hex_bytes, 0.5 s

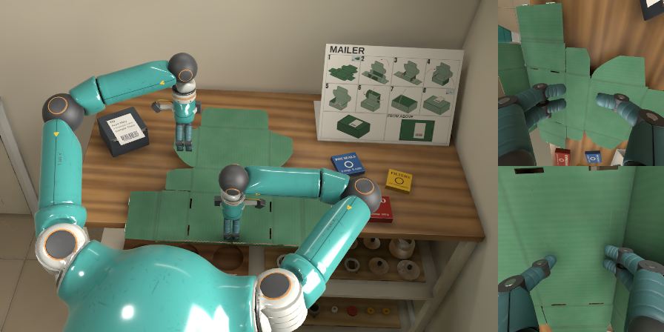R 7 1213 903, 0 98 22, 0 22 -98, 70, tips 0 -46 144, 12 41 145, -12 41 145. L -122 1066 1054, 1 100 -7, 1 7 100, 39, tips 0 29 129, 12 -27 131, -12 -27 131. Base. Camera 1234, 3 74 67, 100 -4 0

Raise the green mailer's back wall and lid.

7FE8197E5A547F67FD71680080F8048008108028008127FA8E2CD48A98C780C7E3A478008167FF8007DF8018007DD801800800800
